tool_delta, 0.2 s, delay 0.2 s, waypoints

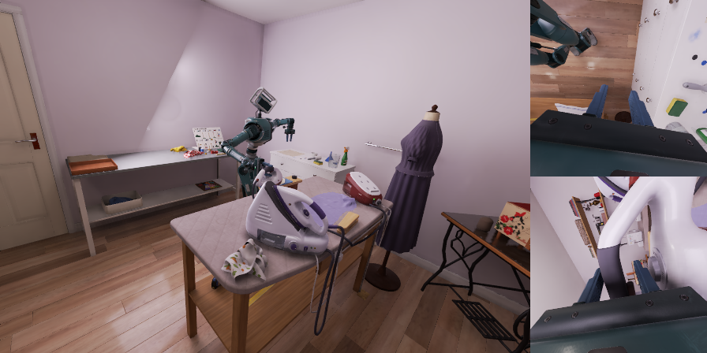R 65 428 1317, 74 -1 -67, 1 100 -1, 52. L 292 418 2393, 2 100 2, 83 -3 55, 38. Base. Camera 1536, 3 34 94, 100 -8 0

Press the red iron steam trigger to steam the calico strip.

R491502498499497500500 L501500499500499499500 B500500500
